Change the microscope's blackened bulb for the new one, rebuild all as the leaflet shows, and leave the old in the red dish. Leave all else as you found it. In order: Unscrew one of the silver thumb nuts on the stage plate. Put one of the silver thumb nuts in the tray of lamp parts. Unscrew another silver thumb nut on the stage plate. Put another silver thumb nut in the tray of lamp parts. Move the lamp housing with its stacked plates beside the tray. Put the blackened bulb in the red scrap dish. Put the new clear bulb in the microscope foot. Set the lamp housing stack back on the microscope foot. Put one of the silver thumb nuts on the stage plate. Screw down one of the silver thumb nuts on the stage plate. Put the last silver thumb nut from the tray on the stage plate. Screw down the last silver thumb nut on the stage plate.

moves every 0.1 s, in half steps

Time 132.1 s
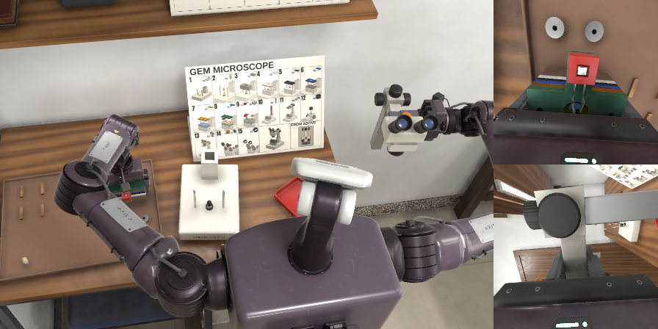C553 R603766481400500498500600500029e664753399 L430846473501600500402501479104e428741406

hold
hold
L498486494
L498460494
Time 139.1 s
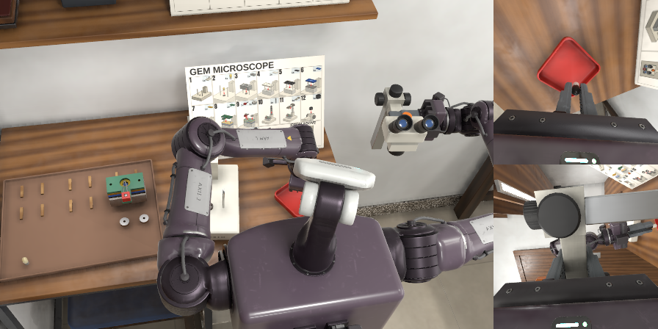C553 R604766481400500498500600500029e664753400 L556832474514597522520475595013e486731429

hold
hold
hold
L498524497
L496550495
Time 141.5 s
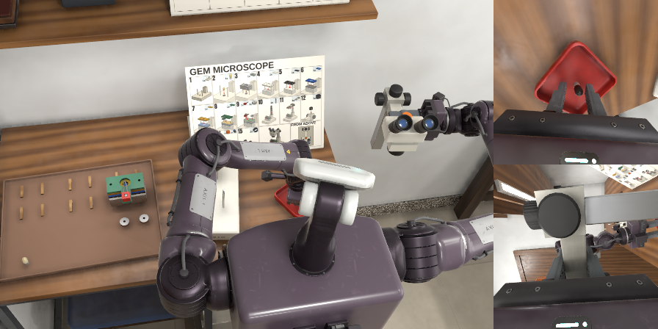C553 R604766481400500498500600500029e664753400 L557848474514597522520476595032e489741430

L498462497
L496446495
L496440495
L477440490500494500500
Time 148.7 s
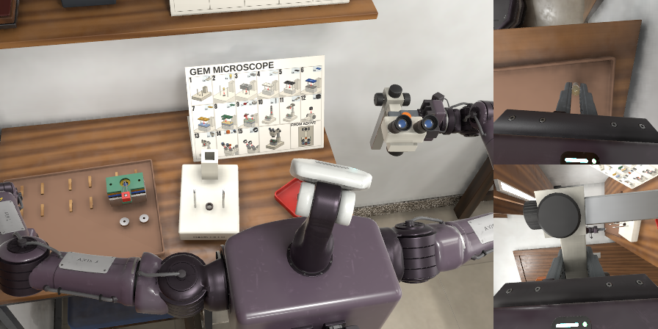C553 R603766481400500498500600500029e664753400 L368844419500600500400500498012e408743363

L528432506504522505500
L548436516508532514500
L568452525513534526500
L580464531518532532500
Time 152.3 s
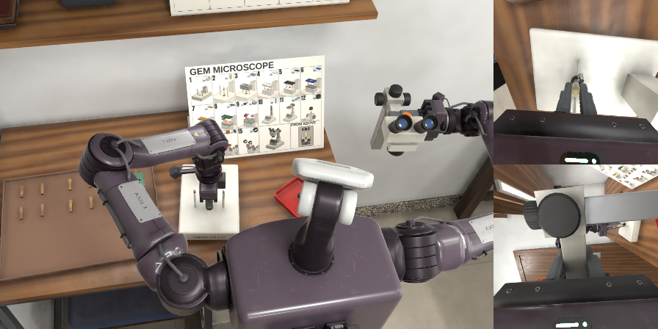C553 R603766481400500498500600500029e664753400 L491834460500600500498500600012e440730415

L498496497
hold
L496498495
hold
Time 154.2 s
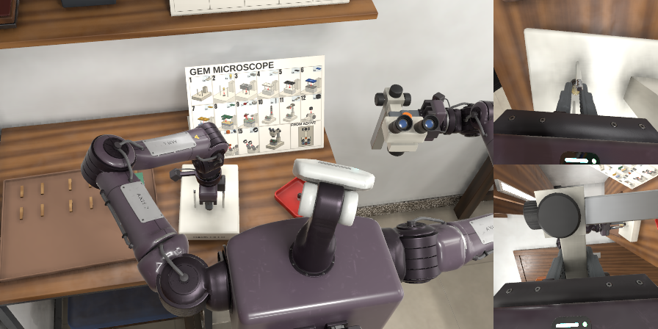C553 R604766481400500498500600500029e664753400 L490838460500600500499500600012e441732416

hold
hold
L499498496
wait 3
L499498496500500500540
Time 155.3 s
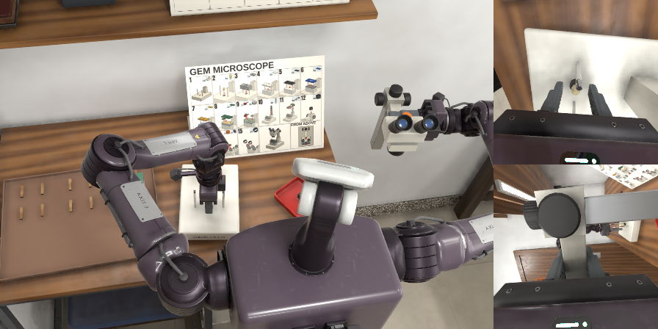C553 R604766481400500498500600500029e664753400 L490837460500600500499500600049e441732416

L496498495502500499540
L499498496502500499540
L499498496500500500540
L498498497500500500528
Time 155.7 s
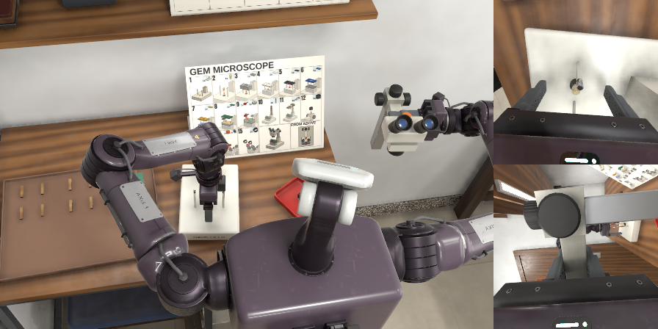C553 R603766481400500498500600500029e664753400 L490837460500600500499500600104e441732416

hold
hold
hold
L496494495
L496474495
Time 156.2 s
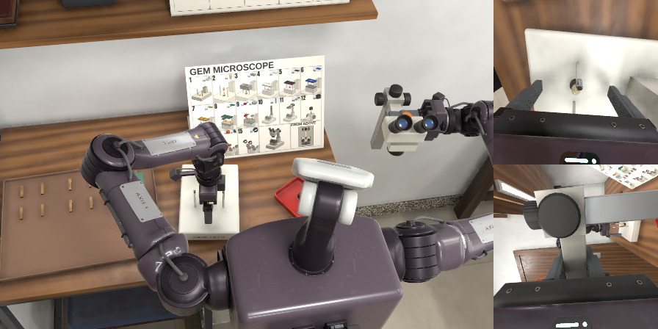C553 R604766481400500498500600500029e664753400 L490836460500600500499500600110e441731416

L496452495
L496436495
L495430497500498500500
L486430498500490500500
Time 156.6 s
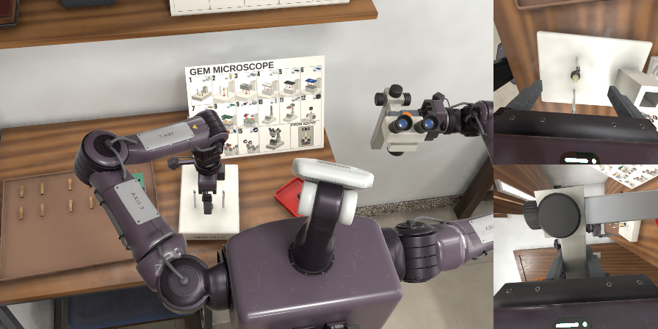C553 R604766481400500498500600500029e664753400 L490823460500600500497500600110e439725413

L470438501500478500500
L442464507500458500500
L419486513499438498500
L408496516499430498500
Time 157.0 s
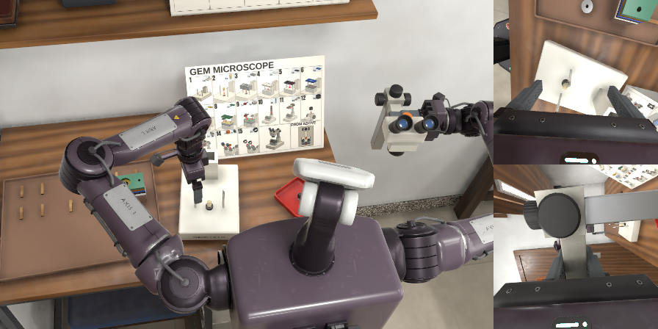C553 R604766481400500498500600500029e664753400 L476816463501600500461500592110e433723407

L407498515500430500500
L410498515500430500500
L411496514500430500500e487506487
L411500514500432500500
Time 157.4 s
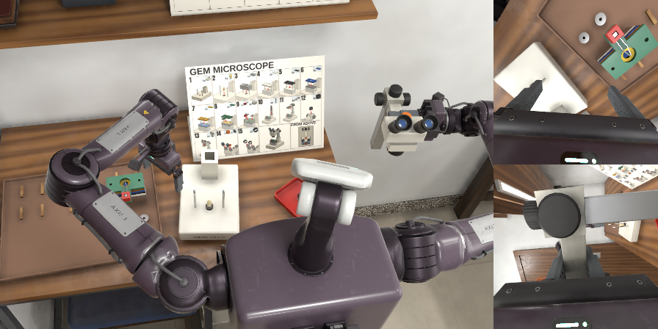C553 R603766481400500498500600500029e664753400 L457816467501600500419501559110e427726402

L411504516501432502500
L410508515500430500500
L414512514500432500500
L423518512500436500500
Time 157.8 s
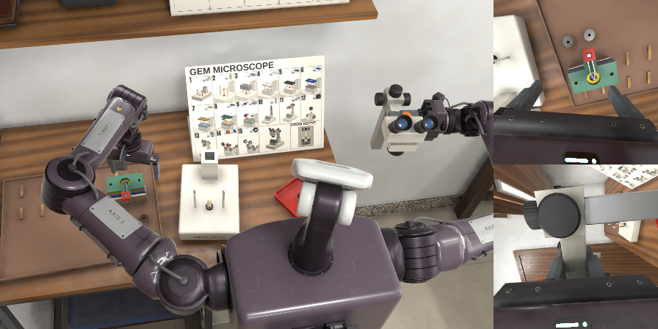C553 R603766481400500498500600500029e664753399 L440818471501600500401501516110e425729400

L438522508500444500500
L460522504501456502500
L479520499501470502500
L492512496500484500500
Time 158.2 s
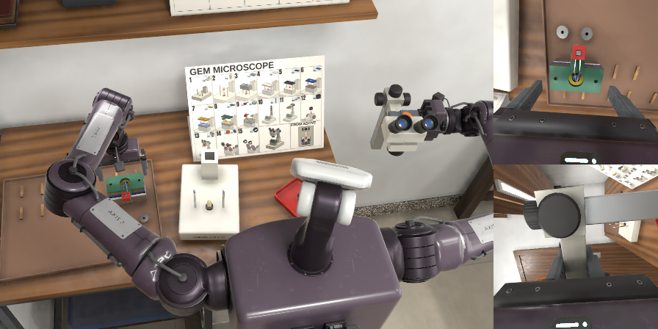C553 R603766481400500498500600500029e664753399 L430823473501600500402501480110e424733401

hold
hold
hold
L496520495
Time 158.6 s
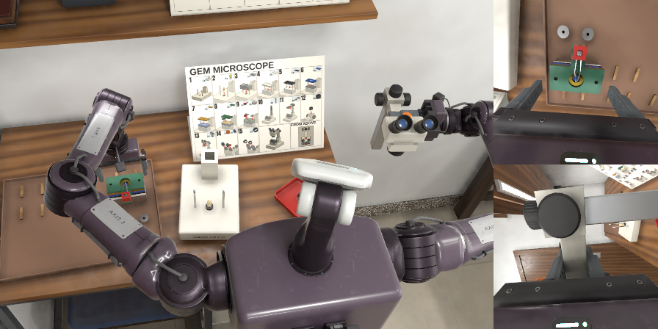C553 R604766481400500498500600500029e664753399 L430824473501600500402501479110e424734401

L496544495501502502500
L498556494
L499556496
L498556494
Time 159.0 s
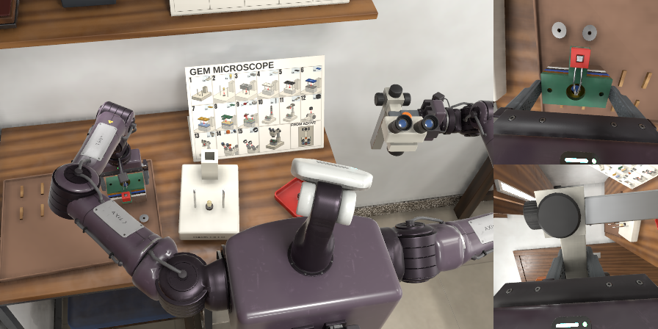C553 R603766481400500498500600500029e664753399 L430835473500600500402500480110e425739403

L498552494
L498544494
L499534496
L496518495501500502500
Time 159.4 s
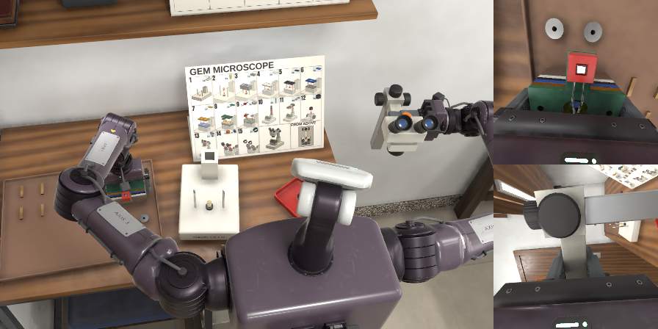C553 R603766481400500498500600500029e664753399 L430845473500600500402500480110e426744405

hold
L499498496
Le509498511
hold
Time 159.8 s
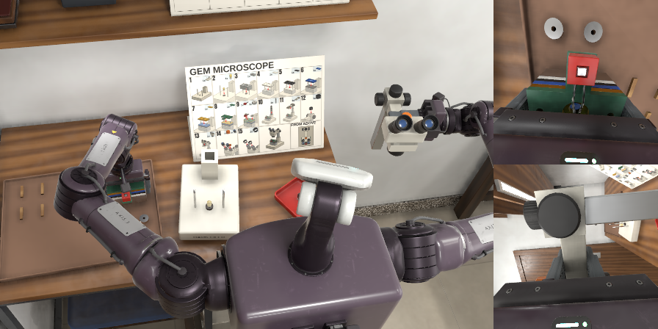C553 R604766481400500498500600500029e664753399 L430846473500600500402500480110e427744405

hold
L499498496502500499460
L498498494502500499460
L496498495500500500460
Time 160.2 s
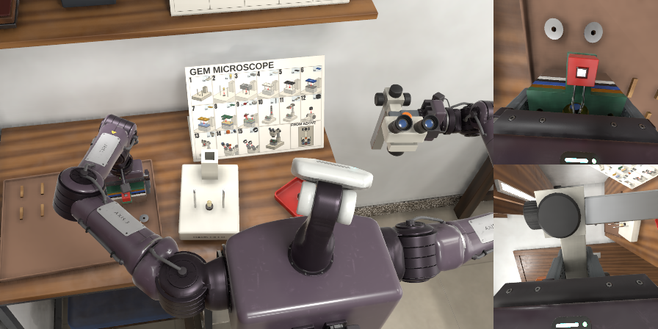C553 R603766481400500498500600500029e664753399 L430846473500600500402500480104e426744404

hold
L498498497500500500490
L498498497502500499490
L498496497502500499490
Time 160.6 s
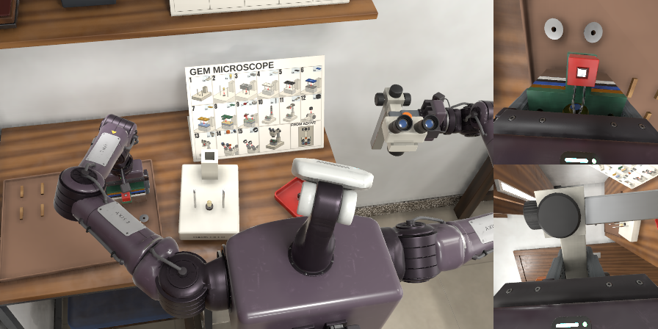C553 R604766481400500498500600500029e664753399 L430846473500600500402500480104e427744405

L498480497
L499460496
L513434494500502500500
L530414489500506500500
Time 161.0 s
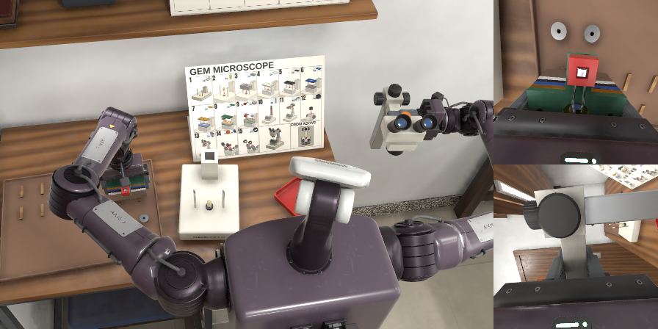C553 R603766481400500498500600500029e664753399 L432837473500600500402500481104e425740403

L543406487501506502500
L550412483500506500500e503460498
L560420483499506498500e512448503
L566426481499506498500e519444508
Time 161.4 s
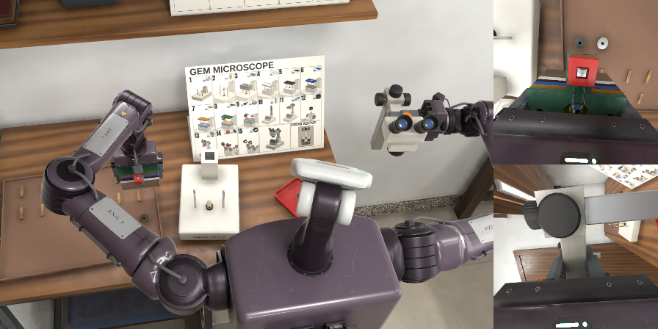C553 R604766481400500498500600500029e664753399 L444819470500600500401500486104e424730400

L575438479500508500500e521452511
L584452477500508500500e522466515
L590470475500508500500e530466522
L594482477502508499500e534472527
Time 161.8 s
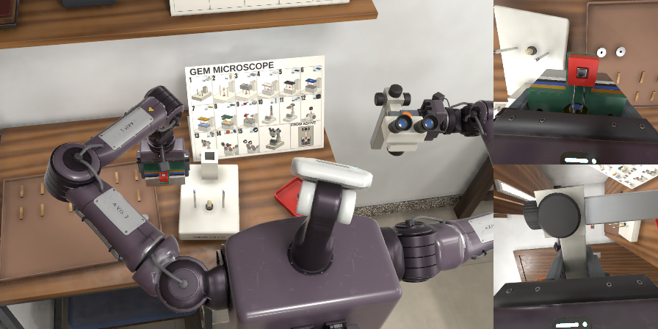C553 R603766481400500498500600500029e664753399 L464811466499600501400499492104e428721402

L594490477499506498500e535486531
L593492475499506498500e537494534
L587494478500506500500e537498534
L578496479502506499500e535500531
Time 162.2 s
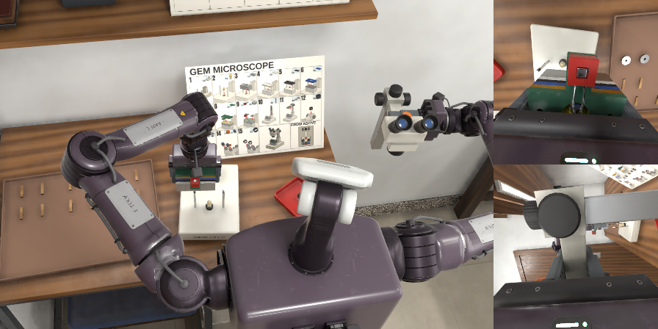C553 R604766481400500498500600500029e664753399 L484811462499600500400499496104e435719408

L555504482e531502526
L531512488
L511508491500502500500
hold
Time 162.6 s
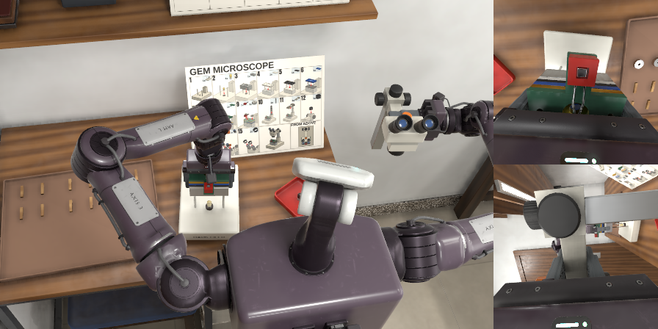C553 R604766481400500498500600500029e664753399 L491814460500600500400500498104e439720411

hold
hold
hold
L498494494
L497498492
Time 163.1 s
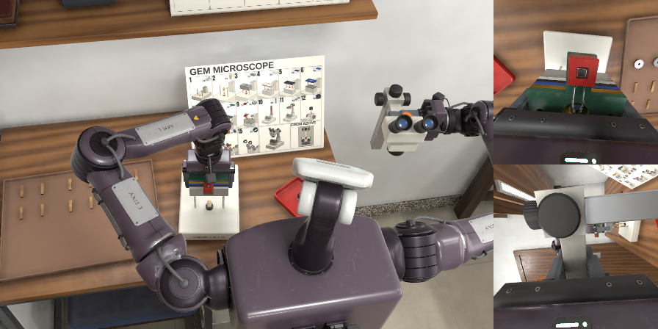C553 R604766481400500498500600500029e664753399 L491814460500600500400500498104e439720411

L498500491
L498502491
L498502494
L496502495
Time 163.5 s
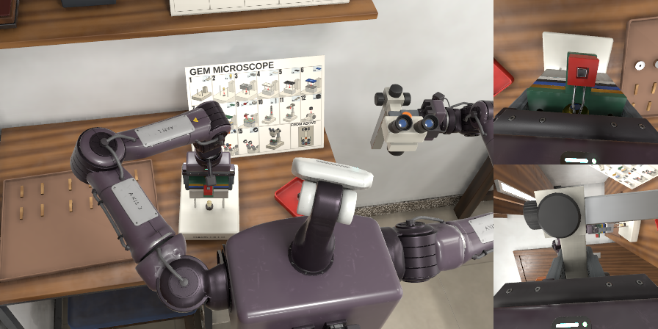C553 R603766481400500498500600500029e664753399 L491815460500600500400500498104e438721411

L498502497
hold
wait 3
L498494494
hold
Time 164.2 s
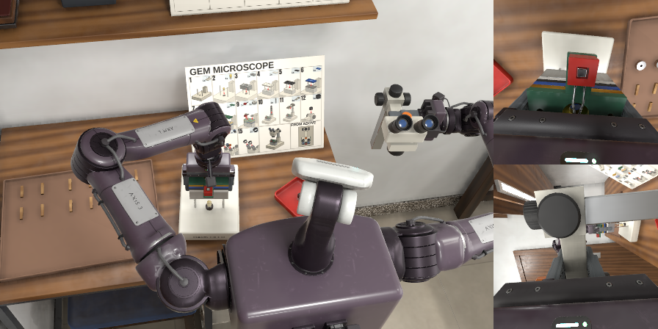C553 R604766481400500498500600500029e664753399 L491817460500600500400500498104e439722412

L498492494
L498492494
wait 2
L498508494
L498524494
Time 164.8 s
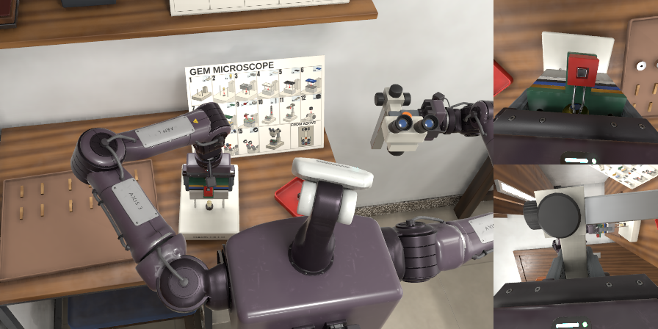C553 R604766481400500498500600500029e664753399 L491817460500600500400500498104e438722412

L496540495
L496548495
L498550494
L498548494
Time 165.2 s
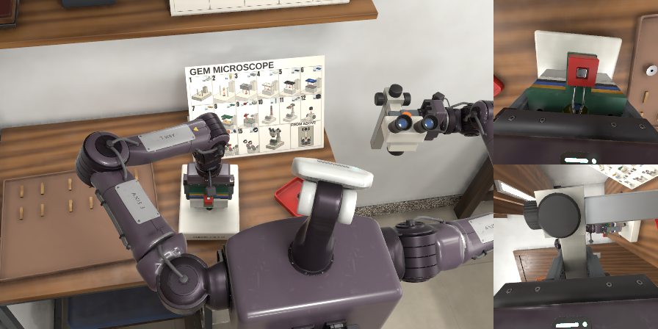C553 R603766481400500498500600500029e664753399 L491829460500600500400500498104e439728414

L498538494
L499526496
L499518496
L498512494
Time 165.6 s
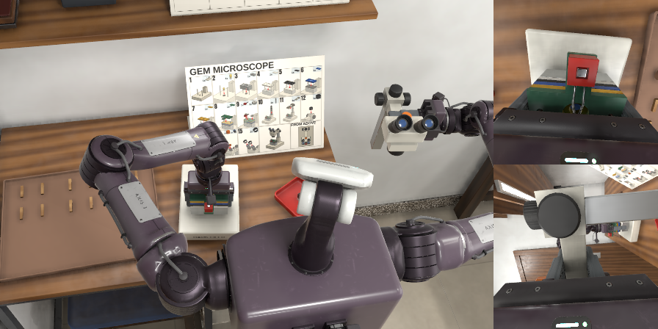C553 R604766481400500498500600500029e664753399 L491837460500600500400500498104e440733416

L496504495
hold
hold
hold
L498494497
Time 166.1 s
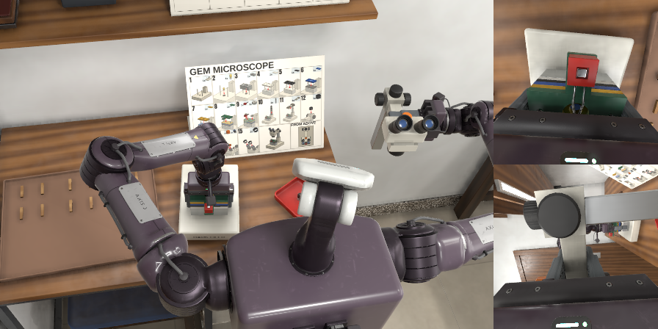C553 R604766481400500498500600500029e664753400 L491837460500600500400500498104e440733416

hold
hold
hold
hold
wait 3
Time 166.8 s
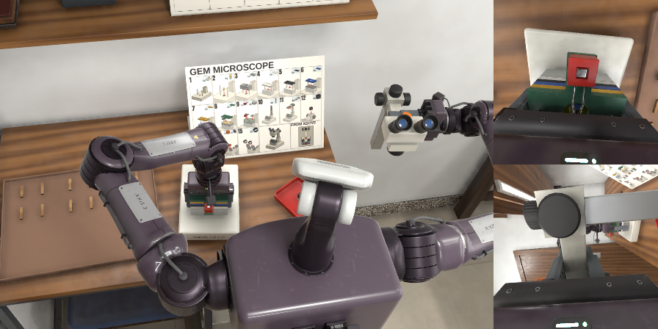C553 R603766481400500498500600500029e664753400 L491837460500600500400500498104e440733416

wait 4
L499498496500500500514
hold
hold
L496498495
hold
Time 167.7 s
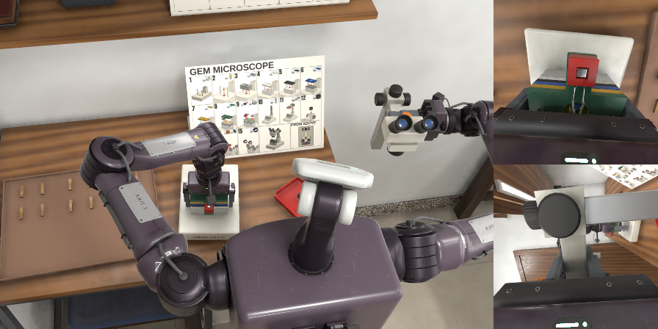C553 R604766481400500498500600500029e664753400 L491837460500600500400500498110e440733416

hold
L496496495
L498476494
L498450494
L498432494
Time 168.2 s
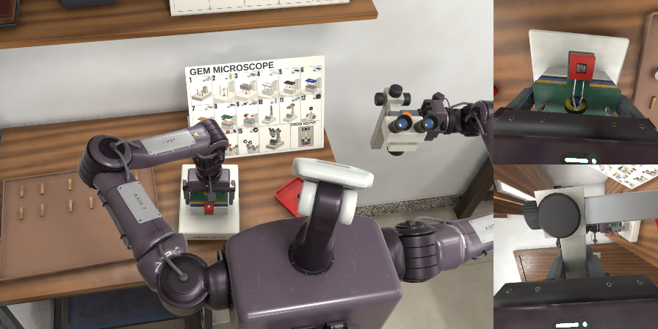C553 R604766481400500498500600500029e664753400 L491834460500600500400500498110e439730415

L498424494
L496434495
L496450495
L498472497500500500500
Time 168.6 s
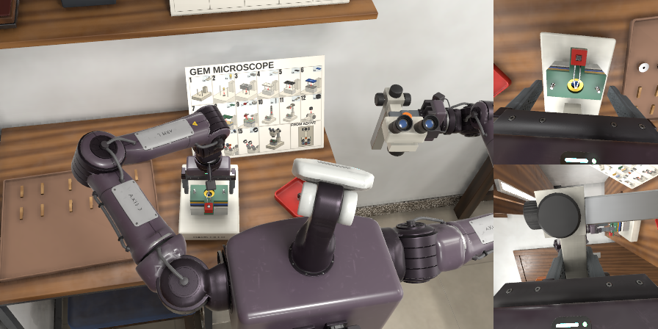C553 R604766481400500498500600500029e664753400 L490818459500600500400500498110e438724412

hold
hold
hold
L478498492500478500460
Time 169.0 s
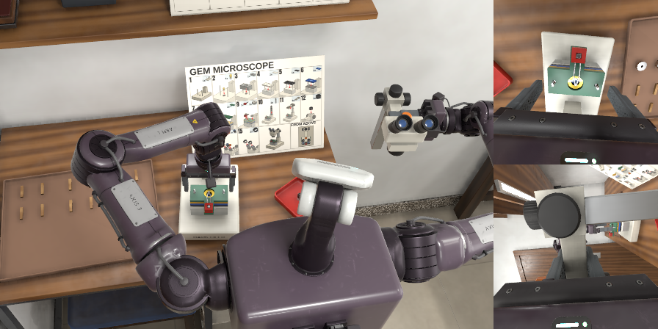C553 R604766481400500498500600500029e664753400 L490817460500600500400500498110e438723412

L454496487500456500460
L436496487502440499460e471498472
L426496487502432499500e471486467
L423496487500428500460e470496468
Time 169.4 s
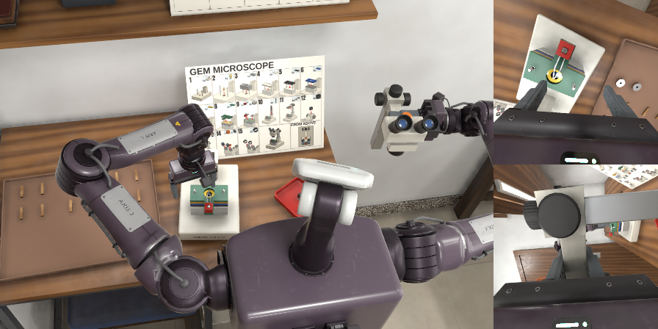C553 R604766481400500498500600500029e664753400 L480817458500600500407500463094e431723405

L426496487500426500460e467510468
L427498489500426500462e471514469
L429500487500428500500e474514470
L432506488500428500500e477516475
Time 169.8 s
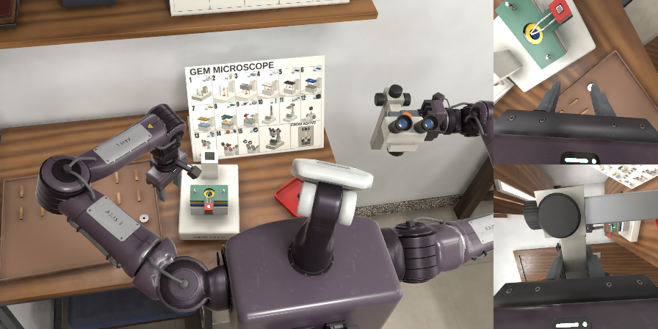C553 R603766481400500498500600500029e664753400 L464817456500600500441500419050e423725396

L436514487500426500500e481518479
L442524487500426500500
L449534490500428500500
L458548492500428500500
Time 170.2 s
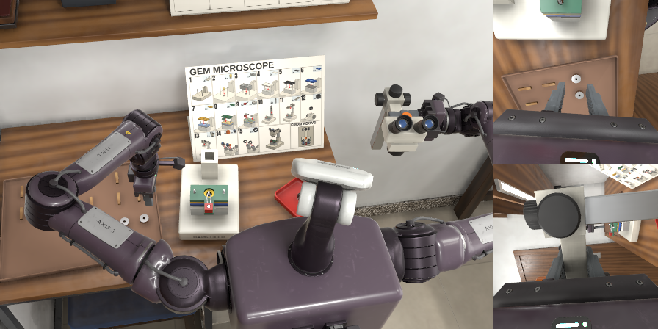C553 R603766481400500498500600500029e664753400 L450822454500600500501500400035e418730391

L467558493501428502500
L475560494500432500500
L481554495500438500500e503522510
L488544494503450500500
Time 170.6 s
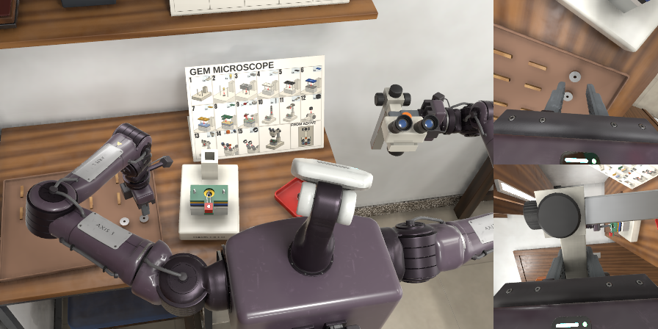C553 R603766481400500498500600500029e664753400 L444835454500600500551500414035e417737391

L493530495503466500500
L496514495500484500500
hold
hold
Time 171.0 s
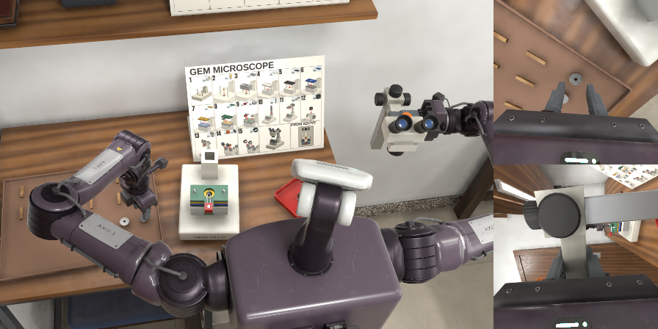C553 R603766481400500498500600500029e664753399 L444839454499600500564500423035e417739391

hold
hold
L499518496
L498536494502498499500
L498540494
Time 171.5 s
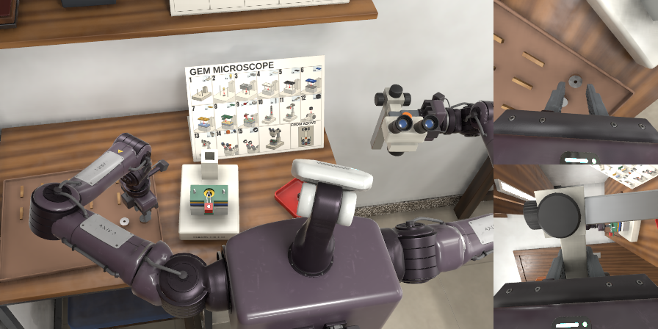C553 R604766481400500498500600500029e664753399 L444842454499600500564500423035e417741392

L498534494
L498526494
L498520497
L498510497
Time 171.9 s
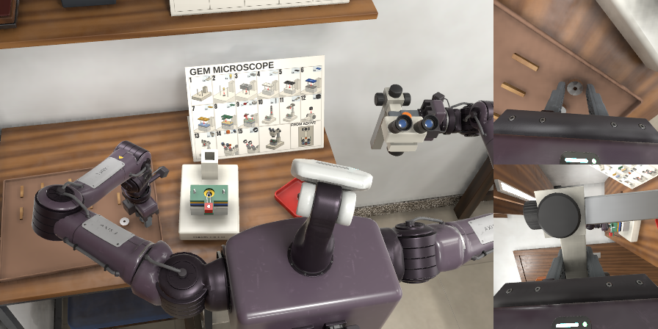C553 R603766481400500498500600500029e664753400 L444849454500600500564500423035e418743393

hold
hold
L499500496500500500465
hold
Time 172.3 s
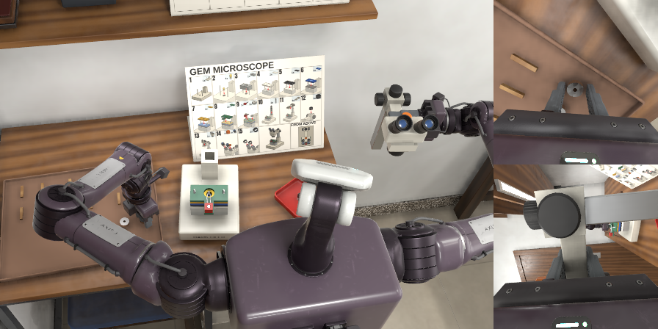C553 R603766481400500498500600500029e664753399 L444851454500600500564500423035e418744393

L498498497
hold
hold
hold
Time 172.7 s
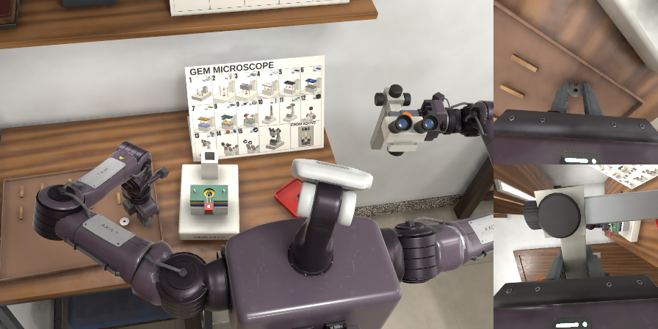C553 R603766481400500498500600500029e664753399 L444850454500600500564500423023e418744393

L499482496502498499500
L499454496502492499500
L506430498500484500500e496472495
L522420498499472498500e502466503
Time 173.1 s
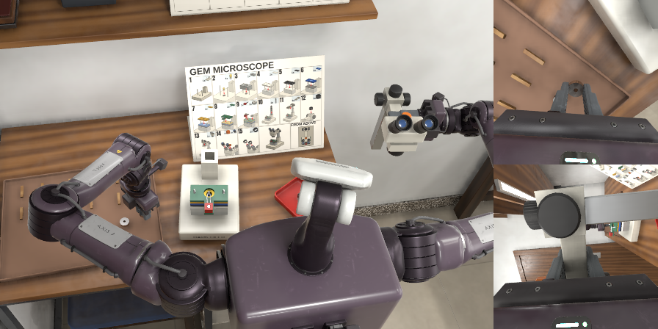C553 R603766481400500498500600500029e664752400 L445839454500600501571501430023e417740391

L536420500499464498500
L544422501500464500500e512472516
L548426503500464500500e521454524
L552432502499462498500e528446529
